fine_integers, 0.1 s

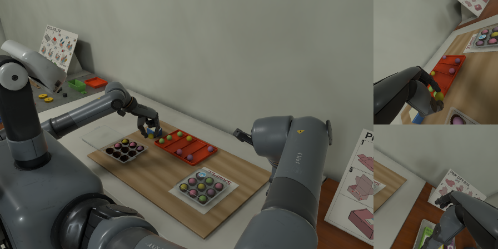R 481 -325 242, -1 1 -100, 99 -13 -1, 96, tips 17 -13 122, 29 106 123, 6 107 125, -18 107 121. L 571 318 84, 6 -4 -100, -89 44 -7, 9, tips 17 -27 124, 25 -61 125, 6 -44 72, -13 -40 64. Camera -87 -590 750, 60 63 -49, 72 -69 -1
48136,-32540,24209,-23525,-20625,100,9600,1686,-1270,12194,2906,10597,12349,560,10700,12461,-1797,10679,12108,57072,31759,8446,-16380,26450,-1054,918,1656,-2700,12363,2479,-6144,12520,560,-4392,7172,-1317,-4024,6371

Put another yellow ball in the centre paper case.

48127,-32561,24207,-23537,-20626,100,9600,1682,-1267,12195,2905,10593,12350,560,10697,12462,-1797,10676,12109,52878,34588,8230,-16460,26577,-615,0,1746,-2980,12285,2490,-5778,12373,560,-4392,7161,-1311,-4025,6361
